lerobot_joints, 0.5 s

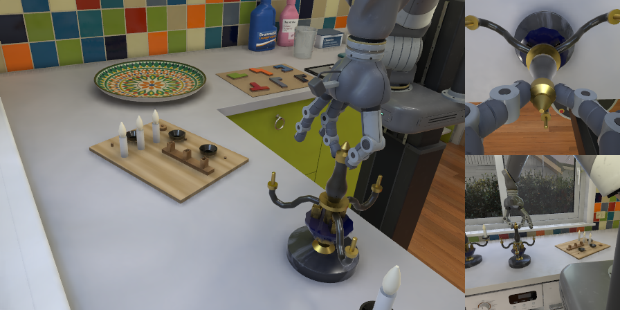R joints -57 30 -29 84 -8 83 91, 534 360 256, -1 2 -100, 1 -100 -2, 19, tips 0 -23 175, 30 96 176, 0 20 177, -30 95 176. Torso joints 835. Camera 1015 836 609, -40 -76 -50, -90 44 5
{"j1.pos": -57.3, "j2.pos": 29.9, "j3.pos": -29.4, "j4.pos": 83.8, "j5.pos": -7.6, "j6.pos": 83.1, "j7.pos": 91.1, "grip.pos": 13, "thumb_x.pos": 0.0, "thumb_y.pos": -22.6, "thumb_z.pos": 174.8, "index_x.pos": 30.3, "index_y.pos": 95.6, "index_z.pos": 175.7, "middle_x.pos": 0.0, "middle_y.pos": 20.1, "middle_z.pos": 177.3, "ring_x.pos": -30.3, "ring_y.pos": 94.8, "ring_z.pos": 176.3, "t1.pos": 835.3}

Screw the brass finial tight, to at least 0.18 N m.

{"j1.pos": -65.6, "j2.pos": 31.7, "j3.pos": -41.1, "j4.pos": 85.0, "j5.pos": -1.6, "j6.pos": 83.1, "j7.pos": 130.1, "grip.pos": 3, "thumb_x.pos": 0.0, "thumb_y.pos": -2.2, "thumb_z.pos": 166.2, "index_x.pos": 30.3, "index_y.pos": 95.2, "index_z.pos": 175.9, "middle_x.pos": 0.0, "middle_y.pos": -13.0, "middle_z.pos": 161.4, "ring_x.pos": -30.3, "ring_y.pos": 95.2, "ring_z.pos": 176.1, "t1.pos": 835.3}
